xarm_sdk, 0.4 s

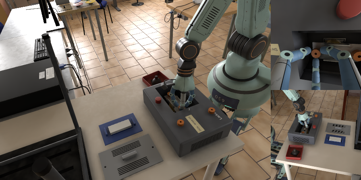R 342 -60 80, 17 12 -98, -77 -60 -20, 27, tips 0 -22 147, 19 9 146, -18 11 147. Base. Camera 825 254 664, -46 -60 -65, -74 67 -9
arm.set_servo_cartesian([341.6, -59.7, 80.0, -168.2, -0.4, -52.2])
arm.set_gripper_position(164)
arm.move_thumb(0.0, -22.3, 147.0)
arm.move_index(19.2, 9.5, 146.5)
arm.move_middle(-18.4, 10.6, 146.9)
base.move(0.0, 0.0, 0.0)

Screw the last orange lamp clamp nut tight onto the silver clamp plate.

arm.set_servo_cartesian([343.0, -59.6, 81.4, -168.2, -0.2, 2.5])
arm.set_gripper_position(176)
arm.move_thumb(0.0, -22.7, 146.9)
arm.move_index(19.5, 11.7, 146.4)
arm.move_middle(-19.5, 11.2, 146.9)
